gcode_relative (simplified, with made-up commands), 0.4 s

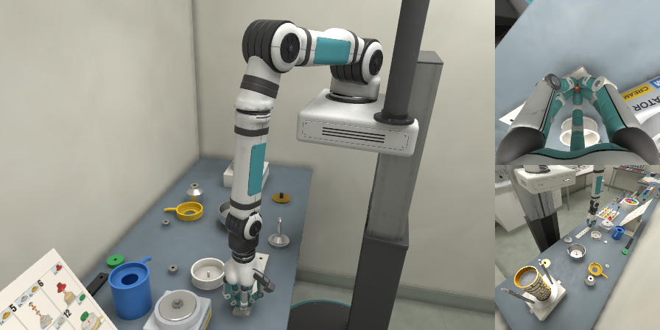R 234 393 31, 0 0 -100, 99 15 0, 12, tips 0 -15 147, 14 -4 148, 8 11 146, -8 11 148, -14 -4 148. Base. Camera -40 1046 749, 34 -85 -41, -92 -38 1

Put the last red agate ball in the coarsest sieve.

G91 G1 X6.3 Y-14.9 Z65.2 A0.0 B0.0 C0.0 S0.0
